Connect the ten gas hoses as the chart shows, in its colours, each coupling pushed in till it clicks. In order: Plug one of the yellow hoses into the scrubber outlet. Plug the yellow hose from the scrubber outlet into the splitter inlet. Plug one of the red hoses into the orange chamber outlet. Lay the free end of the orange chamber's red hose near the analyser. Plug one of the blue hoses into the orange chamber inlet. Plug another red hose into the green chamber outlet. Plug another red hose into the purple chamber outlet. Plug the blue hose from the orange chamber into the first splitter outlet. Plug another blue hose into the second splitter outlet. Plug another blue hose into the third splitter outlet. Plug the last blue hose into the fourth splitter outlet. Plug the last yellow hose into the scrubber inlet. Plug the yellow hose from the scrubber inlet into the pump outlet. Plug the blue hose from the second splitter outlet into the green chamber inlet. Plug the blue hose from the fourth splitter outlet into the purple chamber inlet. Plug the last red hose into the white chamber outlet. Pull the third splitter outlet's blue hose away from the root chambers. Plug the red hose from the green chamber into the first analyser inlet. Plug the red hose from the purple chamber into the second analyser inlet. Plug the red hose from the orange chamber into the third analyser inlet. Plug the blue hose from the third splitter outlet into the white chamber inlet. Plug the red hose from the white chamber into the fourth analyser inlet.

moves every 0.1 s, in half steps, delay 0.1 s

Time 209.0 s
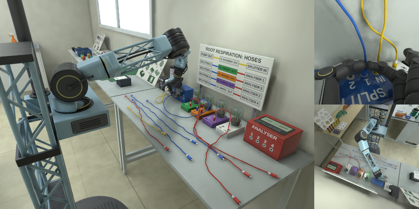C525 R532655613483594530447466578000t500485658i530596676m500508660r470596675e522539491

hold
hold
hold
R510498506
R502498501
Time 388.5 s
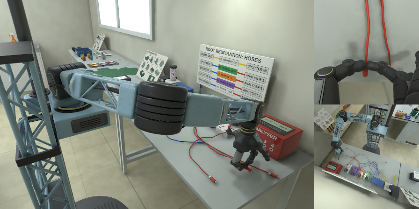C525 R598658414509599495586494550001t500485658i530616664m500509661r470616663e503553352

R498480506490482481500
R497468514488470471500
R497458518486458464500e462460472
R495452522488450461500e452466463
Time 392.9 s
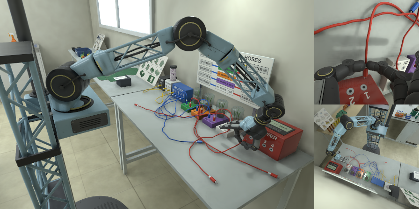C525 R609656454482592535449461576000t500485658i530616664m500509660r470616664e530522438

R509496504
R509496504
R509496504
R510496502
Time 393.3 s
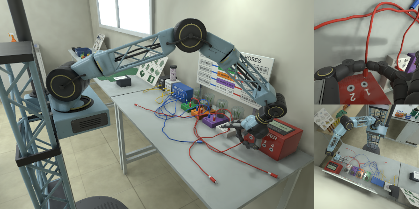C525 R611655455482592535449461576000t500485658i530616664m500509660r470616664e530523438

R510496502
R510496502
R509496504
R509498506
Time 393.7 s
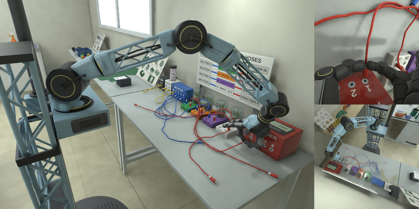C525 R614654455482592535449461577000t500485658i530616664m500509660r470616664e531525439

R509500506
R509502506
R506504507
R505506509
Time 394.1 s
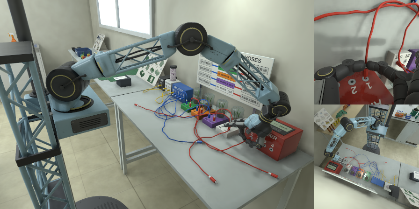C525 R615654456482592535449461576000t500485658i530616664m500509660r470616664e532527439

R506504507
R504504506
R502504505
R502504505
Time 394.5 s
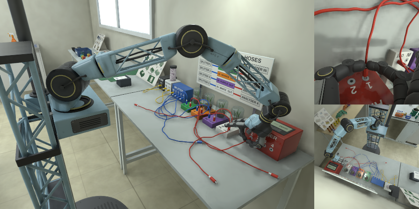C525 R616655458482592535449461576000t500485658i530616664m500509660r470616664e532528440

R500500500
hold
R500498500
hold
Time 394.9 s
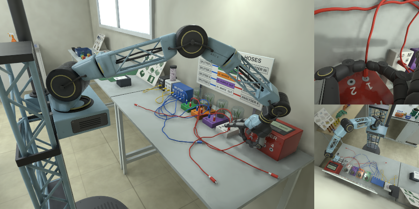C525 R616656458482592535449461576000t500485658i530616664m500509660r470616664e532528440

hold
hold
R502496505500498500500
R503494510
R506496511
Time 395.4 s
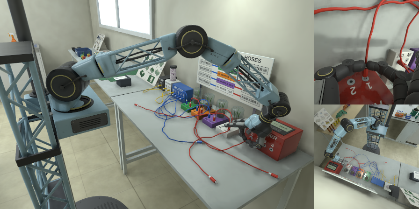C525 R616655458482592535448461576000t500485658i530616664m500509660r470616664e532528440

R509496510t500504498i500499501r500499501
Ri500497502m500493496r500498502
R509496510t500505498m500493496r500497503
Rt500506497i500496503m500492495r500496503
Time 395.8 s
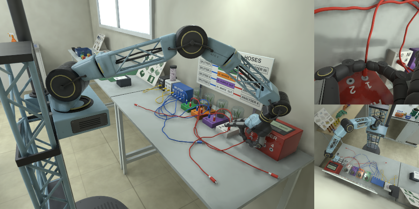C525 R616655458482592535449461576000t500485658i530614665m500508660r470615665e532529440

hold
Rt500507496i500496502m500490494r500499500
Ri500496502r500498501
Rt500508496i500496502m500489494r500496502
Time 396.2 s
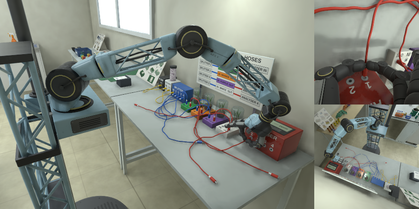C525 R616655458482592535449461576000t500485658i530609668m500508660r470612667e532529440

R504498506i500497502m500488493r500495503
R498498499
R491498494t500509495i500497502m500487492r500496502
R485500490t500510494i500497502m500486491r500496502
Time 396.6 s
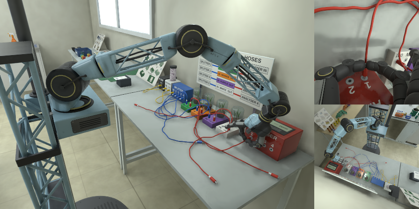C525 R616655458482592535448461576000t500486658i530606670m500508660r470607670e532527440

R476500484t500509495i500494503r500494503
R471502482i500493504r500494504
R470502479i500493504r500494503
R473502481i500494503r500494503
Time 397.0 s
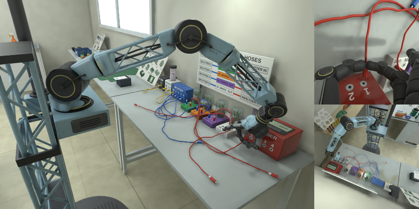C525 R610656455482592535448461576000t500486658i530599674m500508660r470600674e530522437

R483500489
hold
Rt500510494m500485490r500498501
Ri500499500
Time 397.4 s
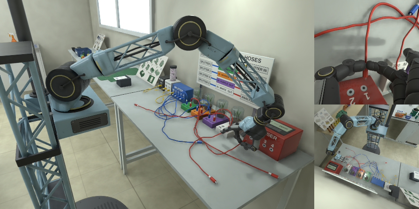C525 R608656453482592535448461576000t500486658i530595676m500508660r470596676e529521436

Rm500484490
R503500503
R509500506
R510500506t500511494m500483489
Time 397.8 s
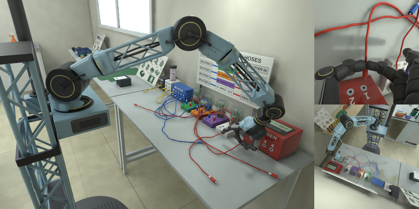C525 R609656454482592535448461576000t500486658i530594676m500508660r470595676e530521437

R511500505
R509500504m500482489
R510498506t500511493m500482488
R510498506t500512493m500481488
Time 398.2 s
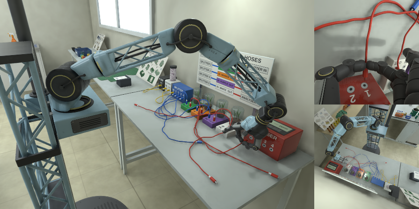C525 R611656455482592535448461576000t500486658i530594676m500508661r470595676e530523437

R509500506
R509500504m500481487
R510500506m500480487
R510500506
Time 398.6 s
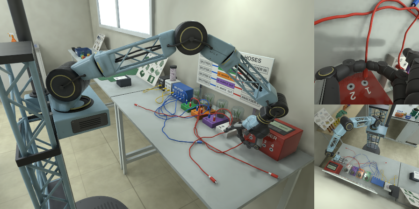C525 R613655456482592535448461576000t500486658i530594676m500508661r470595676e531525438

R509502506
R509502506
R506504507
R505504509
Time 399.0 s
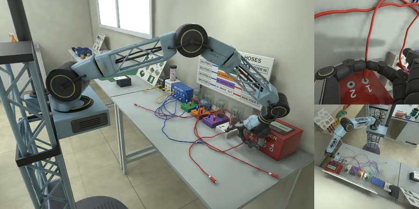C525 R615656457482592535448461576000t500486658i530594676m500508661r470595676e532528438

R505504509
R504504506
R502506505
R502506505
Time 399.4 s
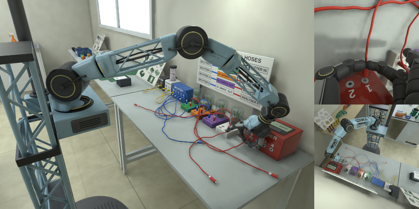C525 R616657459482592535448461576000t500486658i530594676m500508661r470595676e532529439

R502504505
R502504505
R500500500
hold
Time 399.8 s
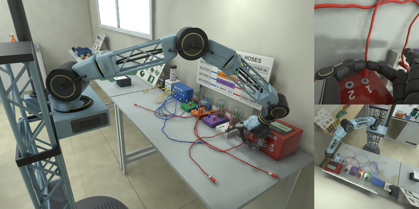C525 R616658459482592535448461576000t500486658i530594676m500508661r470595676e532530439

hold
hold
hold
hold
R499494502
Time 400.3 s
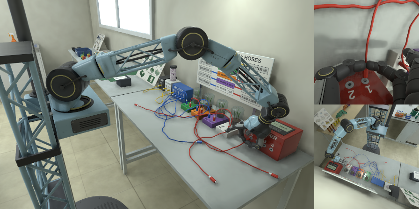C525 R616658459482592535448461576000t500486658i530594676m500508661r470595676e532530439

R501488503
R501486503
R502488505
R506490507t500513492m500480486
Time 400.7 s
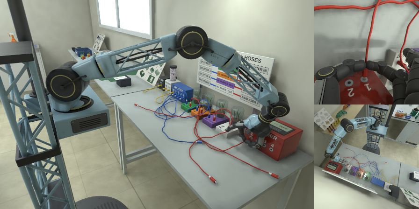C525 R616656459482592535448461576000t500486659i530594676m500508661r470595676e532529439

R510492508
hold
hold
hold
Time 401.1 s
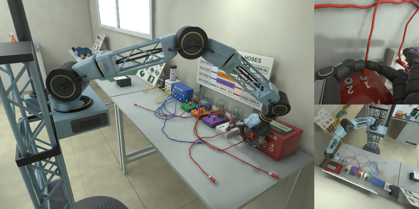C525 R617655460481592534448461576000t500486659i530594676m500508661r470595676e532529440

hold
hold
R506494507
R511494511
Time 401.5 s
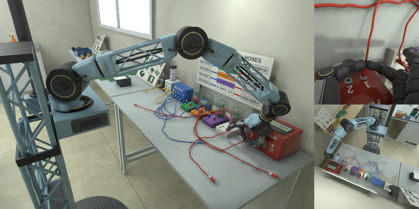C525 R617655460481592534448461576000t500486659i530594676m500508661r470595676e532529440

R514494514
R516494515
R520494515
R520494515
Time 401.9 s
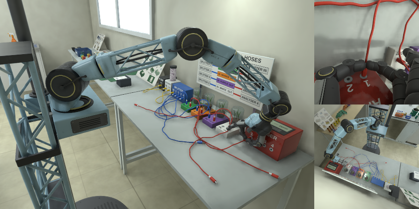C525 R618655461481592534449461576000t500486659i530594676m500508661r470595676e533531440

R516494513
R516494515
hold
hold
R508496507
